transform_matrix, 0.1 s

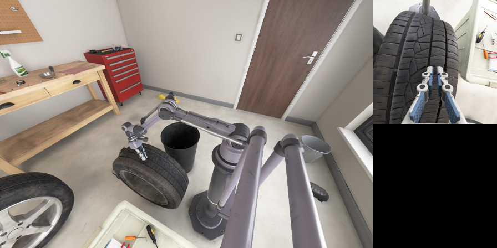R 514 75 679, -41 13 -90, -16 96 21, 7. Camera 36 403 1396, 33 -69 -64, -90 -43 0
matrix: -0.895 -0.163 -0.415 0.514 -0.235 0.963 0.130 0.075 0.378 0.214 -0.901 0.679; gripper: 0.007

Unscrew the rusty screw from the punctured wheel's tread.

matrix: -0.860 -0.299 -0.413 0.514 -0.346 0.937 0.043 0.072 0.374 0.180 -0.910 0.668; gripper: 0.000
